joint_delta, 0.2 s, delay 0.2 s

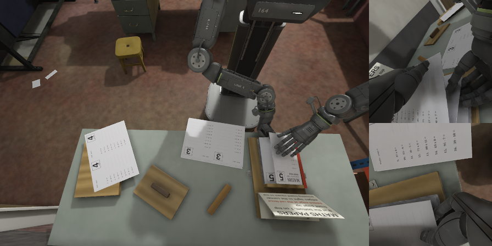R joints 40 16 -82 92 7 -58 -134, 507 74 770, 80 57 -19, -7 -23 -97, 0, tips 13 34 104, 18 46 105, 3 42 105, -10 38 102, -23 40 92. L joints 100 36 -146 104 165 16 -63, 507 125 806, 9 -10 -99, -71 69 -13, 26, tips 47 -87 63, 22 -121 81, 3 -129 86, -15 -122 82, -33 -103 71. Torso joints 714. Base. Camera 795 -216 1484, -40 -11 -91, -18 98 -4

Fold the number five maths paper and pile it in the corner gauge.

R536473521467671450453505t500495500i500505500m500506500r500506500l500505500 L503493492500499505507500t501500500i500500501m500500500r499500500l500500500 B500500500
